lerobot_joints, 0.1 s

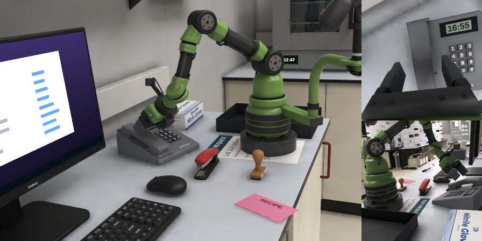R joints -6 53 108 -107 50 -39, 368 -86 109, 35 -65 -68, -88 -47 0, 74. Camera 673 1118 477, -31 -91 -28, -94 34 -6
{"j1.pos": -5.5, "j2.pos": 52.9, "j3.pos": 108.5, "j4.pos": -107.3, "j5.pos": 50.0, "j6.pos": -38.7, "grip.pos": 79}

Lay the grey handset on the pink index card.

{"j1.pos": -2.7, "j2.pos": 58.1, "j3.pos": 105.3, "j4.pos": -112.6, "j5.pos": 49.1, "j6.pos": -35.1, "grip.pos": 66}
